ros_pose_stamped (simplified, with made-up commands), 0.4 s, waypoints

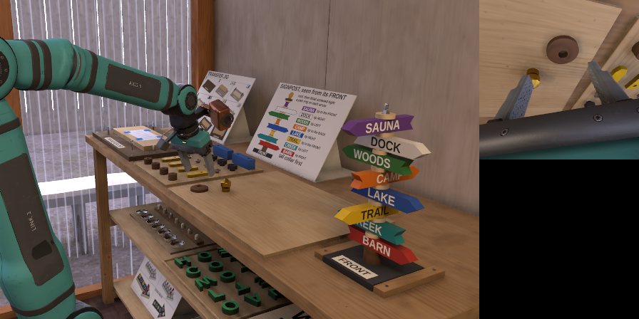R 523 151 896, 36 10 -93, -29 96 -1, 76. Camera -241 -982 1288, 61 75 -26, 78 -62 1
pose: {position: {x: 0.5231, y: 0.1510, z: 0.8964}, orientation: {x: -0.143, y: 0.971, z: 0.025, w: 0.191}}
gripper: {position: 0.0755}

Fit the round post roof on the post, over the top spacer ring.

pose: {position: {x: 0.5352, y: 0.1634, z: 0.8445}, orientation: {x: -0.144, y: 0.971, z: 0.029, w: 0.189}}
